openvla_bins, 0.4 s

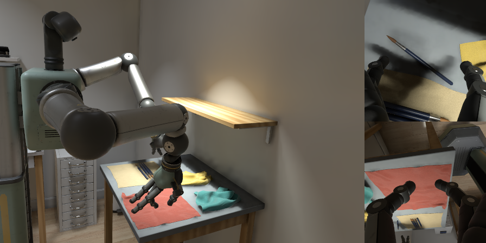R -62 266 852, -18 88 43, -90 2 -43, 30, tips 0 -25 145, 23 103 129, 0 23 147, -23 98 133. L -77 184 1387, 37 78 51, 67 16 -73, 116, tips 0 68 145, 23 -102 130, 0 -66 147, -23 -100 131. Base. Camera 560, 7 -97 -22

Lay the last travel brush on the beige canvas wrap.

128 128 128 128 128 128 62 128 128 128 128 128 128 128 128 128 128 128 128 128 131 130 126 109 129 183 128 123 128 128 128 128 128 138 128 128 128 128 128 128 128
